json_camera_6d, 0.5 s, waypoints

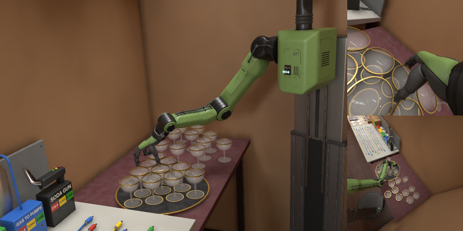R -116 219 1680, 9 95 30, -95 -1 31, 88, tips 15 -5 125, 24 99 126, 6 99 125, -10 41 60. Base. Camera 774, -8 -96 -28
{"arm": {"position": [-0.116, 0.219, 1.680], "rotation": [-0.301, 0.308, -0.903, -0.950, -0.012, 0.312], "gripper": 0.088, "thumb": [0.015, -0.005, 0.125], "index": [0.024, 0.099, 0.126], "middle": [0.006, 0.099, 0.125], "ring": [-0.010, 0.041, 0.060]}, "base": [0.000, 0.000, 0.000]}

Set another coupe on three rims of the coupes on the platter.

{"arm": {"position": [-0.106, 0.186, 1.673], "rotation": [-0.373, 0.298, -0.879, -0.924, -0.036, 0.380], "gripper": 0.093, "thumb": [0.015, -0.007, 0.125], "index": [0.024, 0.101, 0.126], "middle": [0.006, 0.101, 0.125], "ring": [-0.010, 0.041, 0.065]}, "base": [0.000, 0.000, 0.000]}
